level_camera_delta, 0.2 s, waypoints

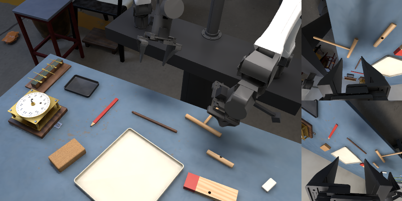R 6 612 718, -18 83 -53, 97 25 6, 75. L 231 691 542, -39 88 27, -27 17 -95, 55. Camera 789, 0 75 66, 100 0 0

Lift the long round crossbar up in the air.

R537490480492488507500 L488525500500527514500
